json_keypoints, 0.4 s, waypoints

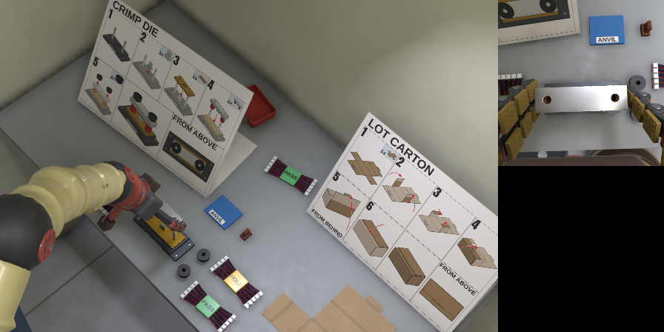R 615 -76 896, 36 -21 -91, -49 -87 0, 103. Base. Camera -167 -394 2489, 51 9 -86, 27 -96 6
{"arm": {"points": [571.5, -51.3, 1004.7, 645.5, -22.6, 895.6, 584.8, -129.8, 895.8]}, "base": [0.0, 0.0, 0.000]}

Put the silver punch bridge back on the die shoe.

{"arm": {"points": [571.2, -51.3, 998.2, 642.3, -27.7, 889.2, 587.5, -124.6, 889.3]}}
